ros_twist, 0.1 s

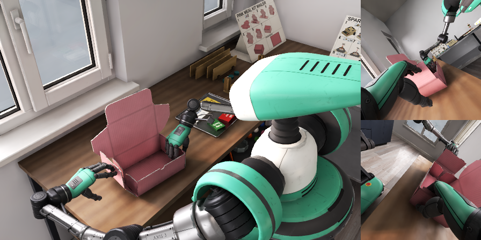R 490 -109 27, -13 13 -98, 3 99 13, 3, tips 15 38 123, 20 57 125, 5 56 123, -12 54 120, -27 56 109. L 543 212 105, -5 -70 -71, 5 71 -71, 87, tips 15 3 125, 20 -96 127, 4 -101 125, -12 -100 122, -28 -101 104. Base. Camera -190 661 998, 53 -60 -60, -75 -66 -1

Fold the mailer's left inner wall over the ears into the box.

right_twist: {linear: {x: 0.000, y: 0.000, z: 0.000}, angular: {x: 0.00, y: 0.00, z: 0.00}}
right_gripper: {position: 0.000}
right_thumb: {thumb_x: 0.000, thumb_y: 0.000, thumb_z: 0.000}
right_index: {index_x: 0.000, index_y: 0.000, index_z: 0.000}
right_middle: {middle_x: 0.000, middle_y: 0.000, middle_z: 0.000}
right_ring: {ring_x: 0.000, ring_y: 0.000, ring_z: 0.000}
right_little: {little_x: 0.000, little_y: 0.000, little_z: 0.000}
left_twist: {linear: {x: -0.018, y: -0.174, z: 0.011}, angular: {x: -0.11, y: 0.00, z: -0.07}}
left_gripper: {position: 0.083}
left_thumb: {thumb_x: 0.001, thumb_y: -0.026, thumb_z: -0.012}
left_index: {index_x: 0.008, index_y: 0.017, index_z: -0.002}
left_middle: {middle_x: 0.001, middle_y: 0.017, middle_z: -0.002}
left_ring: {ring_x: 0.000, ring_y: 0.000, ring_z: 0.000}
left_little: {little_x: 0.002, little_y: 0.027, little_z: 0.009}
cmd_vel: {linear: {x: 0.000, y: 0.000}, angular: {z: 0.00}}
